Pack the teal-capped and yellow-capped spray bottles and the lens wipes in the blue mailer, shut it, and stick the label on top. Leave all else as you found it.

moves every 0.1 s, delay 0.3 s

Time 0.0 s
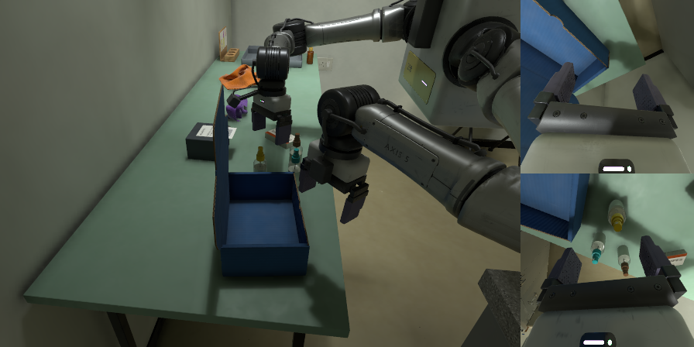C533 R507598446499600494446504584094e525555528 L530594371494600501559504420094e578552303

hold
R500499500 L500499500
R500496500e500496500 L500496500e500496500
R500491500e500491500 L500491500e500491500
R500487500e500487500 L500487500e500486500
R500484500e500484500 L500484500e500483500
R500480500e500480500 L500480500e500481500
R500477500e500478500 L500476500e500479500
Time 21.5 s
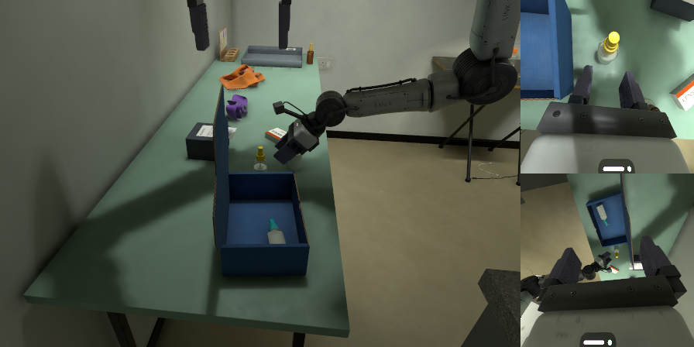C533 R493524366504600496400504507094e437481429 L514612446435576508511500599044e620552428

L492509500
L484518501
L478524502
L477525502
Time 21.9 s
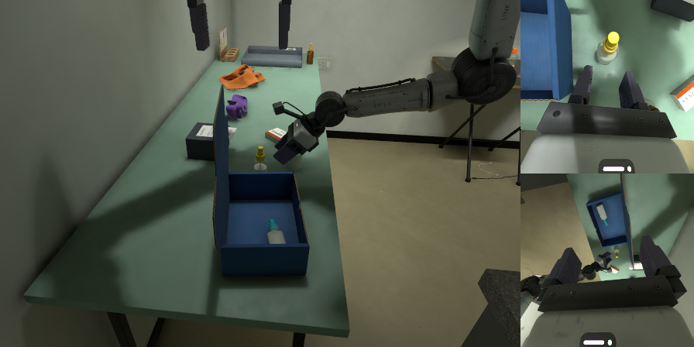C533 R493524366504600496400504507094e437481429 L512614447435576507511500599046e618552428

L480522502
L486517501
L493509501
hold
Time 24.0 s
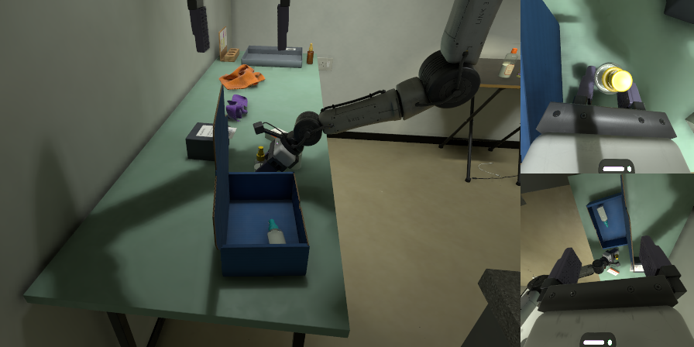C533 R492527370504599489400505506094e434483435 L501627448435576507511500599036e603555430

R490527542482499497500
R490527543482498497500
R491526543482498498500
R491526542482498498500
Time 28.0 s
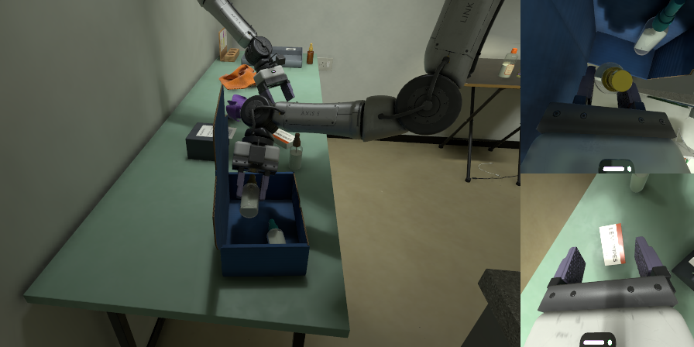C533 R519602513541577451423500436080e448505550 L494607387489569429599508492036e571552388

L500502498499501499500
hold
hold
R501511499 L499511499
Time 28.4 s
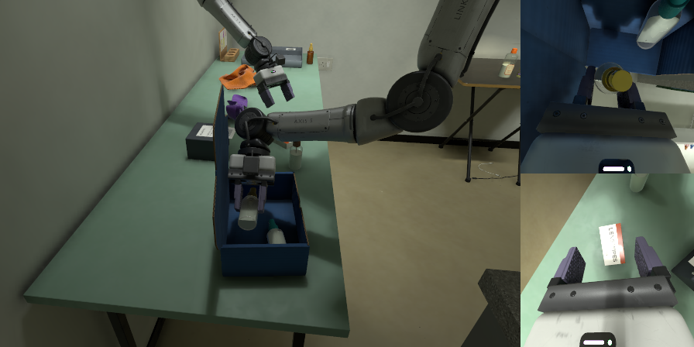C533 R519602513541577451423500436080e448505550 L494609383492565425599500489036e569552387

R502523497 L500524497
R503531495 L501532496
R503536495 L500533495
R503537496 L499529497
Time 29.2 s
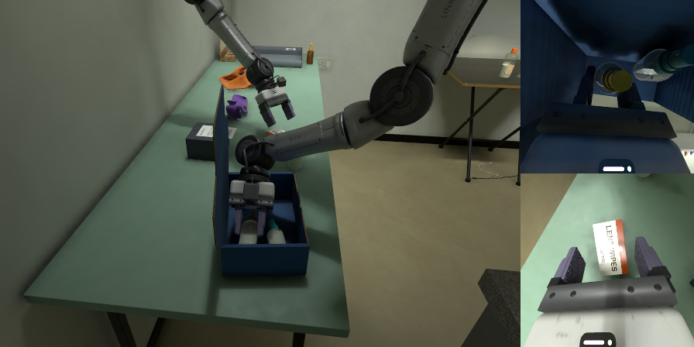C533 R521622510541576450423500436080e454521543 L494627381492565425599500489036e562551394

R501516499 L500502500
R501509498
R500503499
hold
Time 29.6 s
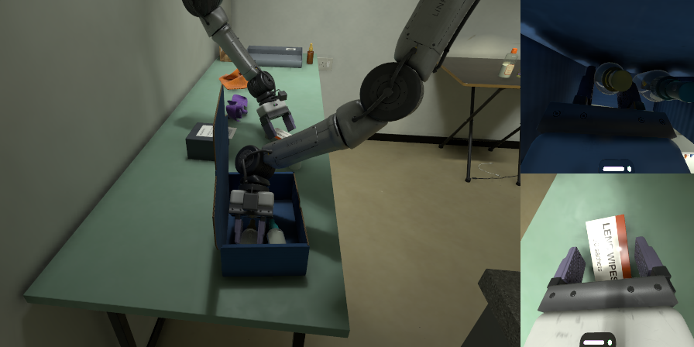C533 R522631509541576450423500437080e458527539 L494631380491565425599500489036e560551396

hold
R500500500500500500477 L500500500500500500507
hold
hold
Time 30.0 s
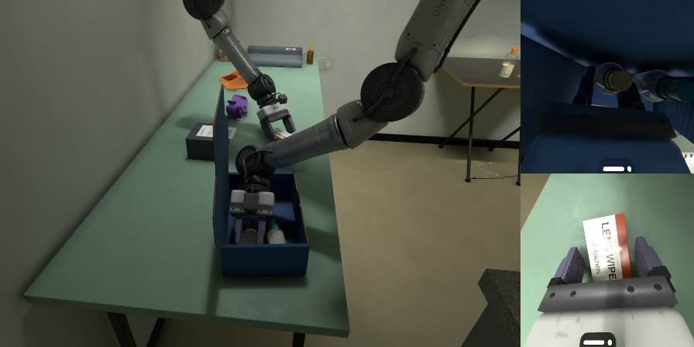C533 R522631509541577451423500436080e458528538 L494631380491565425599500489036e560551396

hold
hold
hold
hold
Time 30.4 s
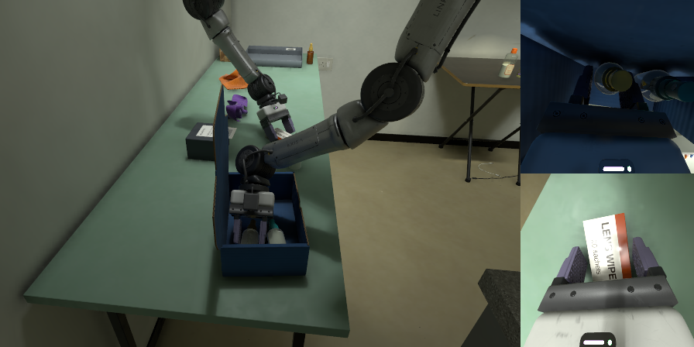C533 R522631509541577450423500436064e458528538 L494631380491565425599500489043e560551396

hold
R497488495499502501500e495492504 L500488502
R494477489499504501500e490484509 L501475503
R487471477497509502500 L504466498502500500500
R482470466496514502500 L508463491503500501500e526501470
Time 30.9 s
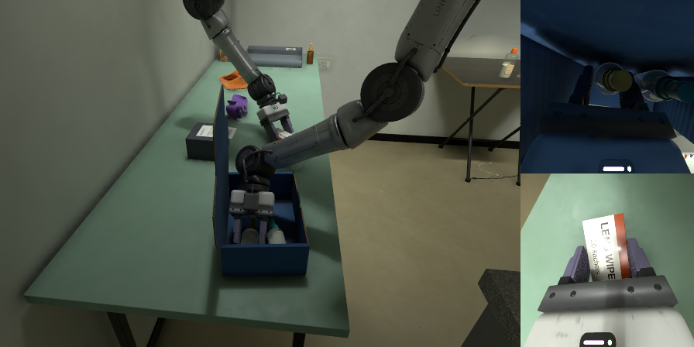C533 R522630508540576450422500437059e458527539 L494629381491565425599500489043e561551395

R479472458495516502500 L515463478505499502500
R478476454494517502500 L520466468507499502500
R479479452494517503500 L523470462508499501500
R481481452495517503500 L523473460510498501500
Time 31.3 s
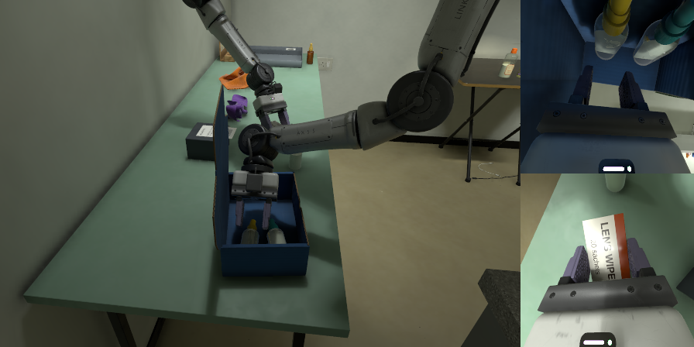C533 R514617496528575440412495452059e454519543 L497614377491569428599502489043e572551383

R484482451496518503500e499509490 L523477459512498500500
R488484449497518503500 L523480457514498500500
R493487448498517502500 L523482456516498499500
R495489449498517500500 L522483459516498498500
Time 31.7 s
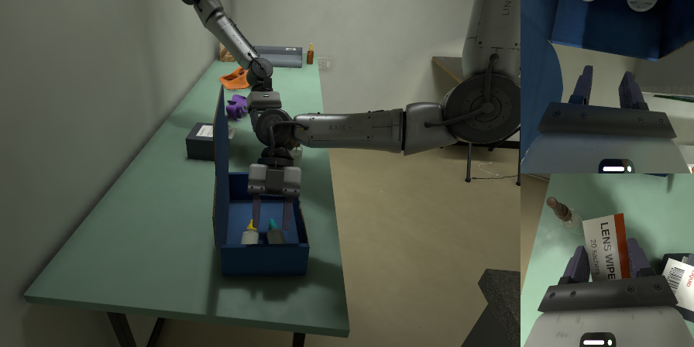C533 R505609475508571430403488477059e453520542 L506602361491579439600504492043e587547367

R497491448498517497500 L518486467514499497500
R499492448498516495500 L514490476510500497500
R500494448499515495500 L507494487505500499500
R500496449500515495500 L502498496502500500500
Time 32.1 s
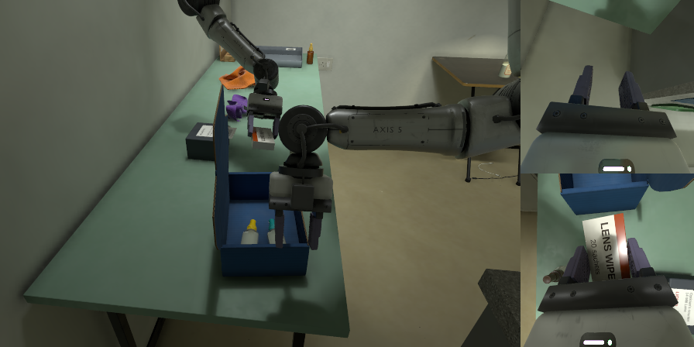C533 R502604453490569429401488502059e456529534 L515595343495591458600503495043e597539355

R500498449501515496500
R501499448502514496500
R502499448503514496500
R502499449503514496500
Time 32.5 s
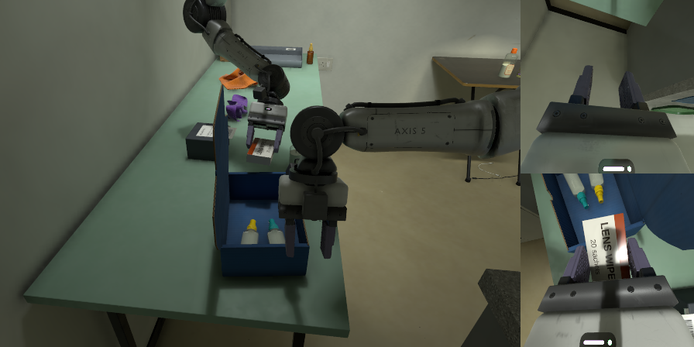C533 R502602428478571433404496527059e462540520 L517593340496593463600502494043e599537352

R502500449502514497500
R502501449502515498500
R502502449502515498500
R502503451502514498500
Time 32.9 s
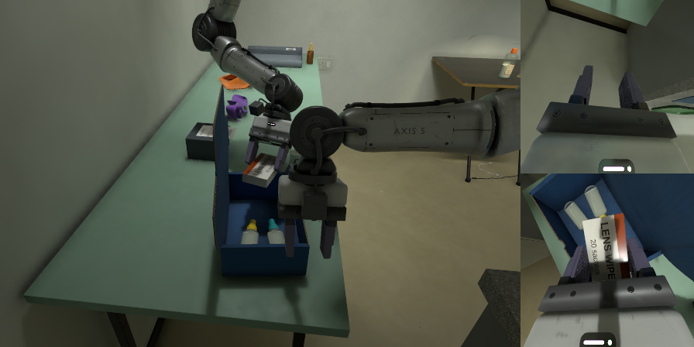C533 R502602408470574440410499544059e471550502 L517593340496593463600502495043e599538352

R501506462501510499500
R500508474501507499500
R500506488500504500500
hold
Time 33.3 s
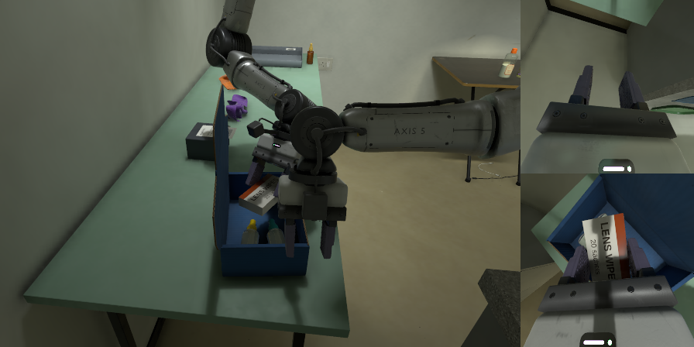C533 R502604388461576449421500561059e482554482 L517593340496593462600502495043e599538352

R500500501
hold
L500500500
hold
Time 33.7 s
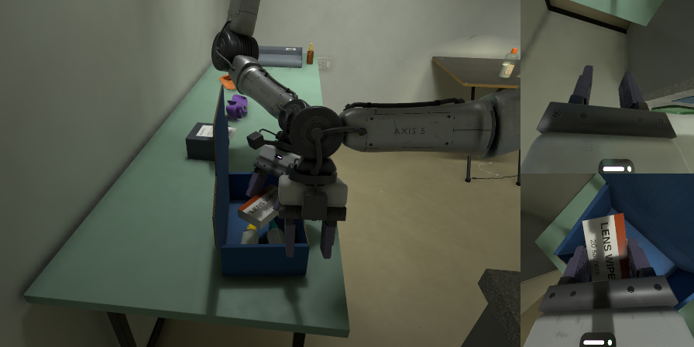C533 R502606385459576450423500564059e484554479 L517593340496593463600502495043e599538352

R500505500
R499514499
R498521498
R498524497
R499522497
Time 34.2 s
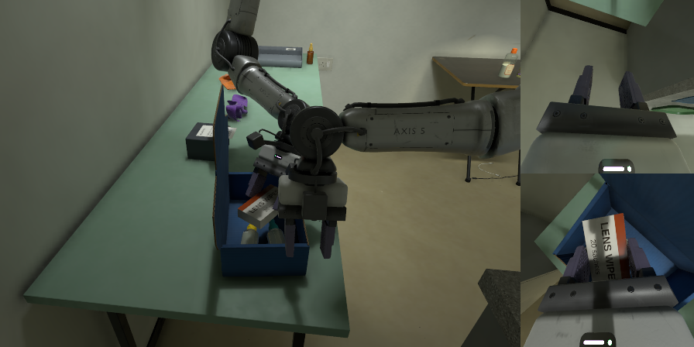C533 R502607385459576450423500564059e484554478 L517593340496593463600502495043e599538352

R499517498
R499513499
R499511499
R500508499
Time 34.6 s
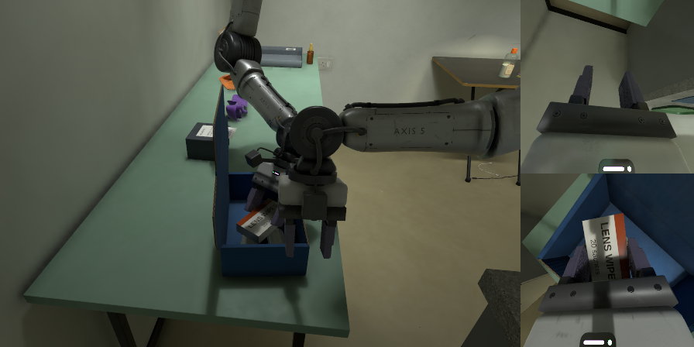C533 R501617384459576450423500564059e487554476 L517593340496593463600502495043e599538352

hold
hold
hold
R500500500500500500510
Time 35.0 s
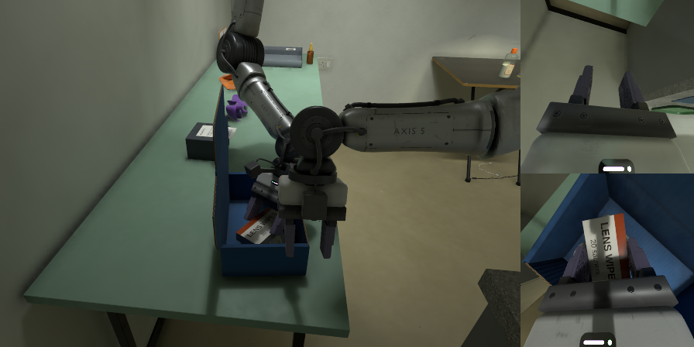C533 R501621383459576450423500564059e488554475 L517593340496593463600502495043e599538352

hold
hold
hold
hold
hold
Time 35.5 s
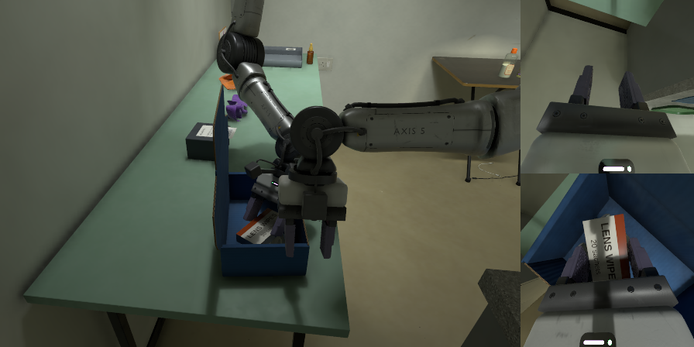C533 R501621383459576450423500564069e488554475 L517593340496593463600502495043e599538352

hold
hold
R500487501 L491491502502497497486
R502474504500500499500 L480481503504494494500
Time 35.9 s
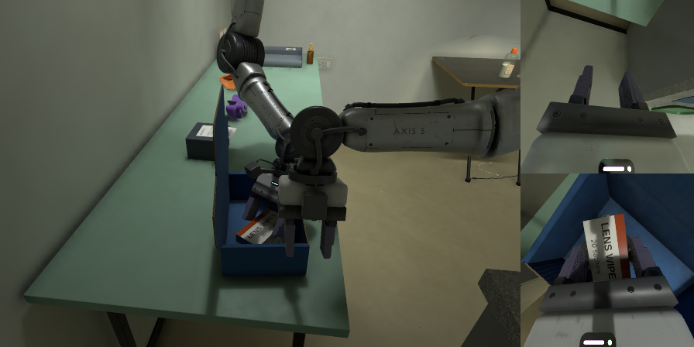C533 R501621383459576450423500564069e488554475 L517593340496593463600502495043e599538352

R504465508498503497500 L468471504509494495500
R508464513496506493500 L463467506513495496500
R513466518493508489500 L460465508516497499500
R513471521492510488500 L457468511518499503500
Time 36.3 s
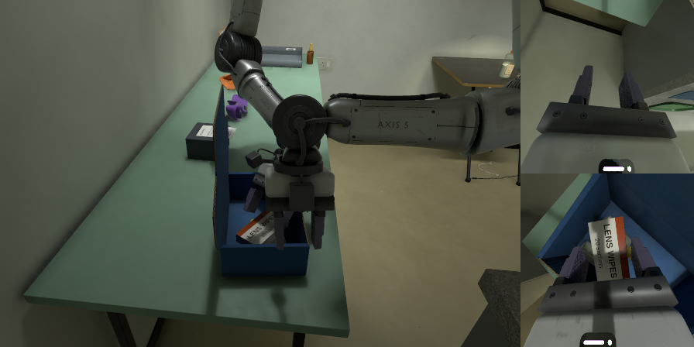C533 R501612385460577450424502565069e485554479 L509586341504595469600496501037e589537352

R512476522492511487500 L456478515518500505500
R512478522492512485500 L457490518517500505500
R509480523493512485500 L466503516514501503500
R508481522494512486500 L478511512509501502500
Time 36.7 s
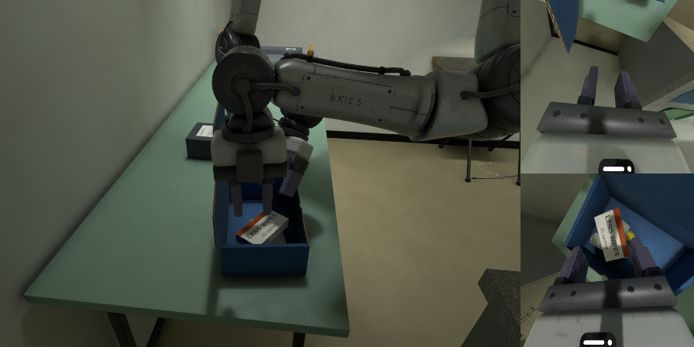C533 R507599393466577446435522573069e486555491 L491573346503600494600497502029e571535352

R507482521494512486500 L491510506504500501500
R505483522494512485500
R502484523495512485500
R500485523496512485500
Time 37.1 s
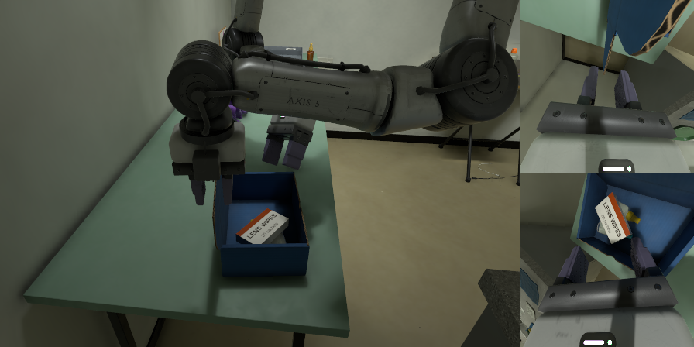C533 R511590402473578444456542580069e489555503 L481576352500600509600500501029e562534356

R498486523497512485500
R496487523497512485500
R493488522498512486500
R491490522499512486500
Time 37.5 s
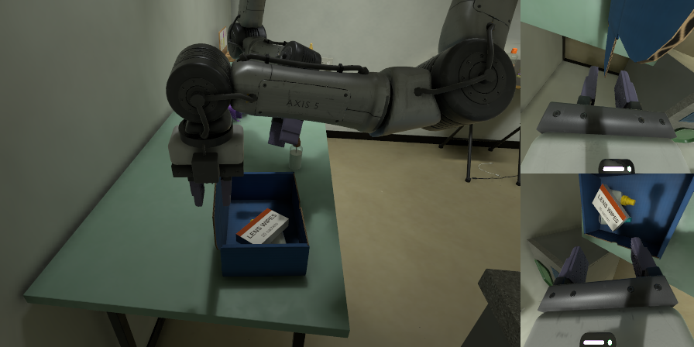C533 R511583413481580443482555582069e491553515 L481576352500600509600500501029e562534356

R490491522499513485500
R488491522499513485500
R486492522500513485500
R483493521501512485500
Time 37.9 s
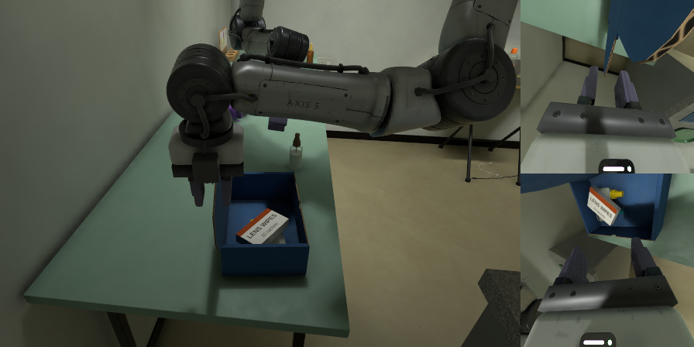C533 R508579422488581443510558581069e491549527 L481576352500600509600500501029e562535356

R482494520501512485500
R480494519501513485500
R479495518502513485500
R478496517503512485500
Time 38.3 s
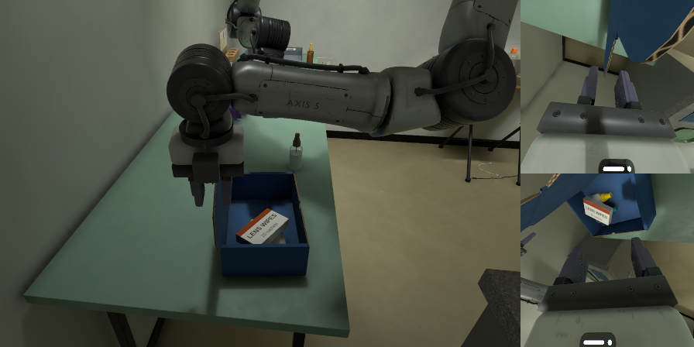C533 R502575432496583445537553576069e487543537 L481576352500600509600500501029e562535356

R477497516503512485500
R476497515503512485500
R476498514504511485500
R475499512504511485500
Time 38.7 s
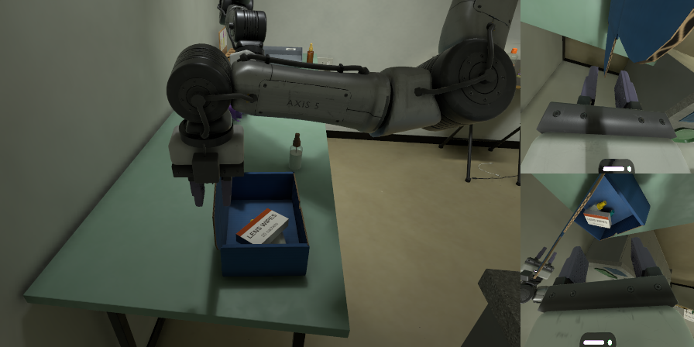C533 R492574439505585447562539568069e480535545 L481576352500600509600500501029e562535356

R476500510504512485500
R478501508504512485500
R479503506505512485500
R479504505505512485500
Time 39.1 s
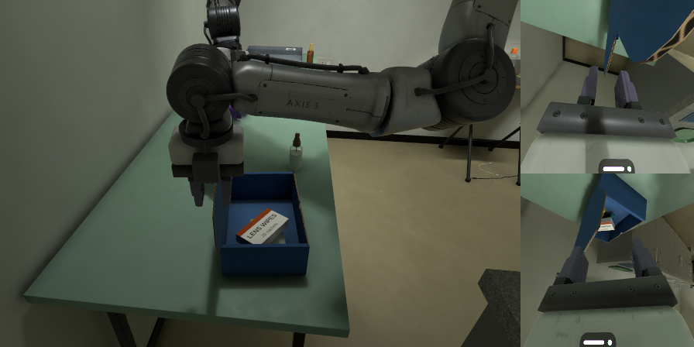C533 R482573445515585450580520557069e471527550 L481576352500600509600500501029e562535356

R481505504505512486500
R483506503506511486500
R484508501506511486500
R485509500506512486500
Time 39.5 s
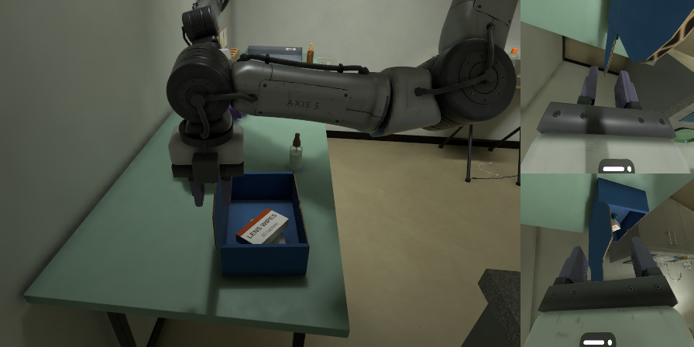C533 R473574448525584452590497542069e466523551 L481576352500600509600500501029e562535356

R488510500507512486500
R490510499507512486500
R491511497507512486500
R492512496508512487500e504512489
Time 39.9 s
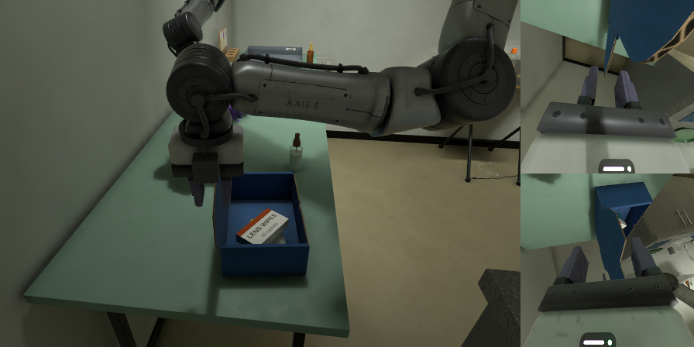C533 R467578448535581454593474525069e464524548 L481576352500600509600500501029e562535356

R493513496508512487500
R494513496508511487500
R496512497508510488500
R497510496507508491500
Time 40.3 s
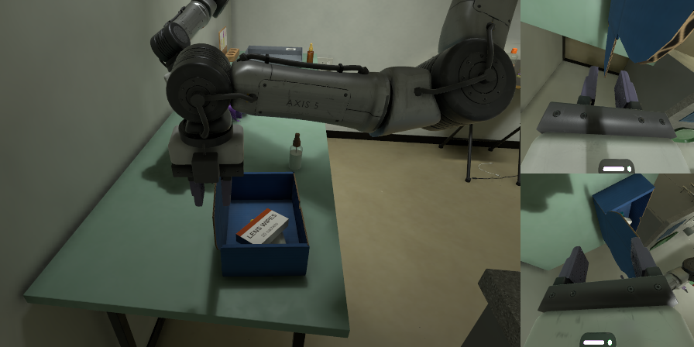C533 R464583447543578455588453504069e465528544 L481576352500600509600500501029e562534356

R498508497505506493500
R498505498503504496500
R499503500502502498500
hold
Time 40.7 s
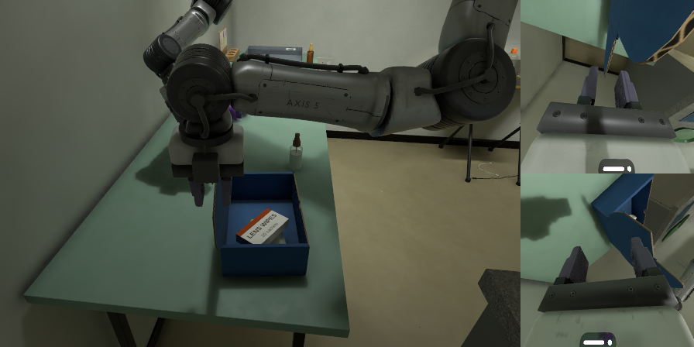C533 R462588445550575457580441489069e465532540 L481576352500600509600500501029e562534356

hold
hold
R500503499501503498519 L500510501
R500506498504505495500 L500521502
R500509497506507492500 L500527503
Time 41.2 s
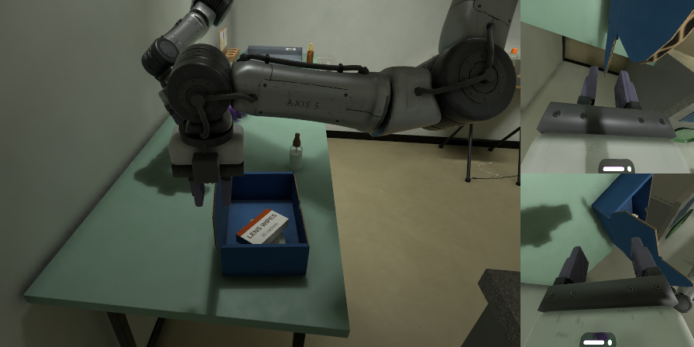C533 R462588445550575457579440486069e465532539 L481576352500600509600500501029e562534356

R499511496507508490500 L500527502
R501512495508509490500 L500524501
R504512497508509490500 L500518501
R505510498507507492500 L500509501
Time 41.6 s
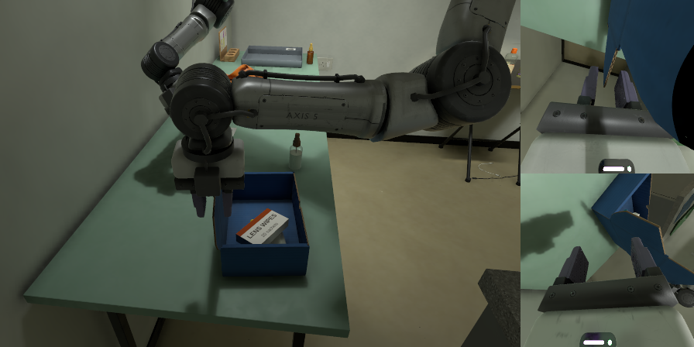C533 R462591444553573457571434476076e466535536 L481585353500600509600500501029e562536359

R505507499505505494500
R503503499
R502501500501501499500 L500500500
hold
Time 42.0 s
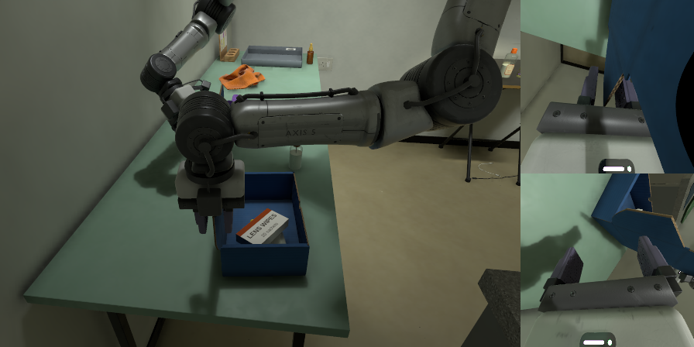C533 R463596443558570458558428462088e467537533 L481591353500600509600500501029e562537360

hold
L500500500500500500470
hold
hold
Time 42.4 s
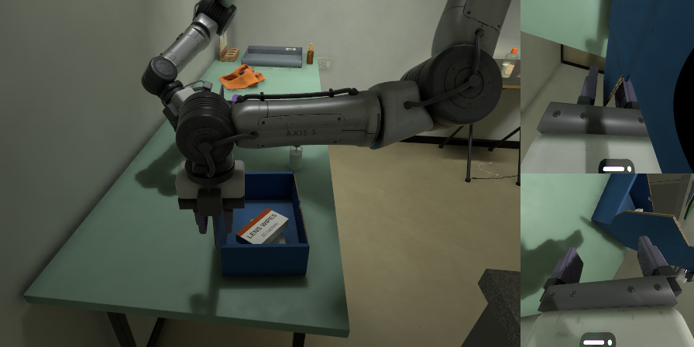C533 R464596443559569458556428460088e468538533 L481591353500600509600500501029e562537360

hold
hold
hold
hold
hold
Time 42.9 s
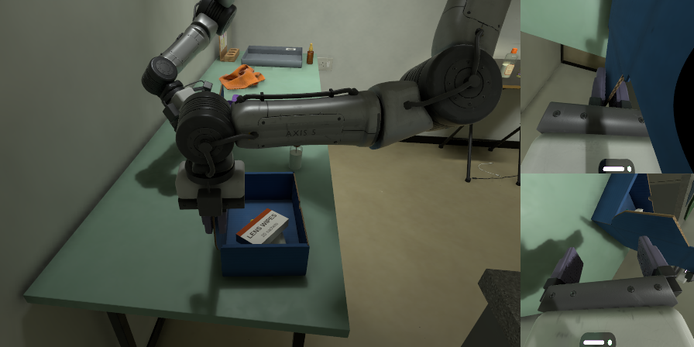C533 R464596443559569458556428460088e468538533 L481591353500600509600500501003e562537360

hold
hold
L503500500500495501500
R502499500 L506500501500490502500
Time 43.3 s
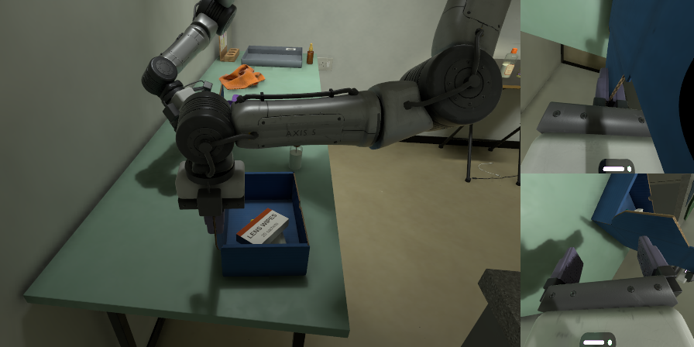C533 R464596443559569458556428460088e468538533 L481591353500600509600500501002e562537360

R504499501 L510500501500486503500
R506498502 L512501501501483504500
R507498502 L513501502501481505500
R507498502 L513502504501481506500
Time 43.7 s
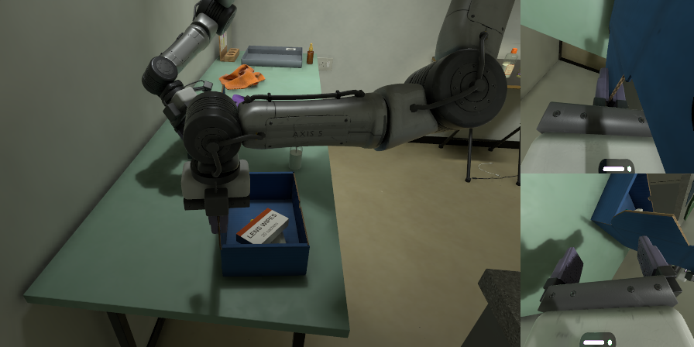C533 R465596443559569458556428460088e468538533 L483591353496600508599503514002e566539361

R507499503 L512502504502482506500
R508499503 L512503504502481506500e522513516
R509499503 L511503505503481506500
R509499504 L511504507503481506500
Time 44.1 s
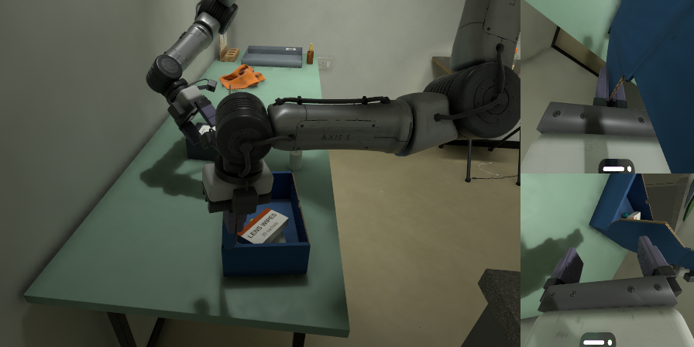C533 R468595444559569458556428460088e469537535 L489592354486599507591510540002e576544364

R510500504 L511504507503482507500
R510501505 L510505507504482507500
R512502505 L510505508504482506500
R513502505 L508504509504482505500
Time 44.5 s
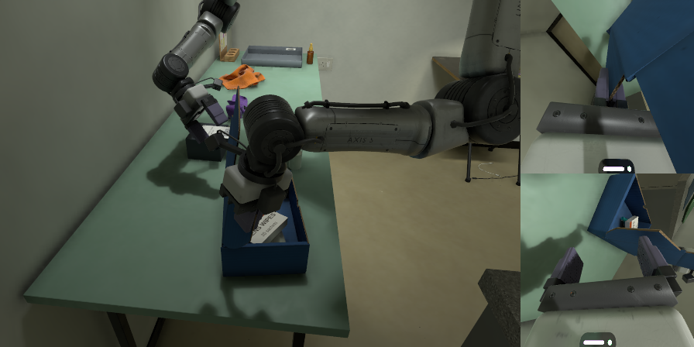C533 R472595445559569458557428460088e471537537 L494593356475597505575516564002e585549371

R514503506 L507504509505482504500
R515503506 L506504508505482503500
R516504504 L505503508505481502500
R517505502 L504502508505481501500
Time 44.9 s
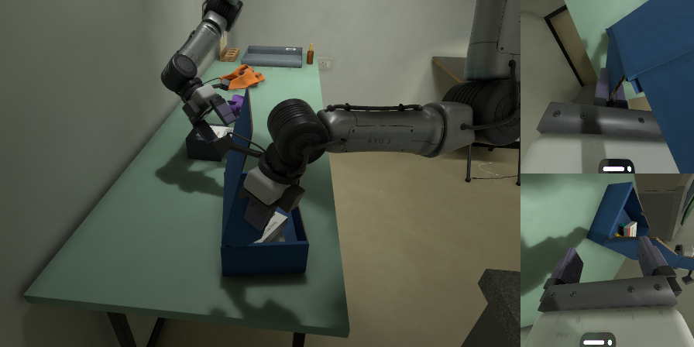C533 R477596447559569458557428460088e474536540 L498595360467594504554516583002e592552379

R518505500 L503501508505481500500
R519505498 L502501508505481500500
R519506495e514507497 L501501509505481500500e496505526
R519506492 L501501509505481500500
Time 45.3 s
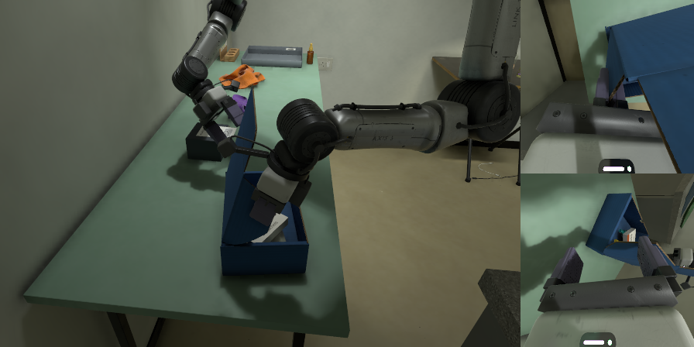C533 R484598448559569458556428460088e477537541 L500595363465593502529509595002e594555388

R518505487 L501501509504482500500
R516505484 L500501508504484500500
R513504480 L500500506502488500500
R510503479 L500501503501493500500
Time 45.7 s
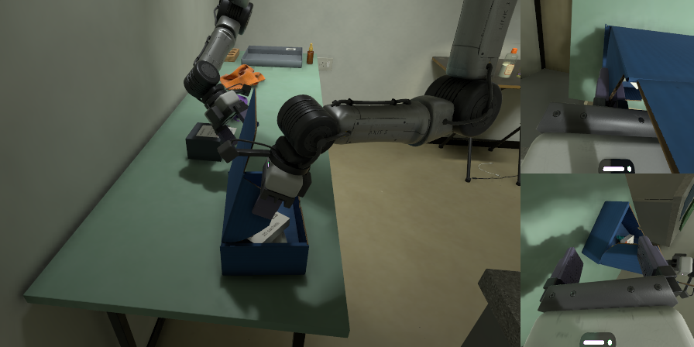C533 R492600445559569459556428460088e482540539 L500595367464593499501501600002e592557398

R507502478 L500501501500498501500
R505503479 L501502500499500503500
R506505484 L504505499499500506500
R508508490 L506508499499501510500
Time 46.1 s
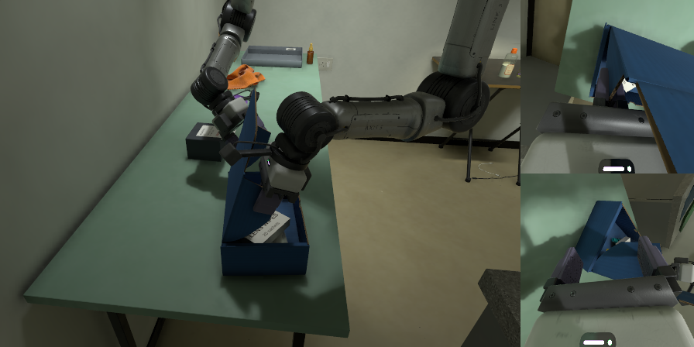C533 R496601436559569459556428460088e485545532 L500596368464593498489497599002e591557403

R510511496 L508511499499502513500
R510513499 L509513499498503515500
R510515503 L509514498497504516500
R508513504 L508514498497505516500
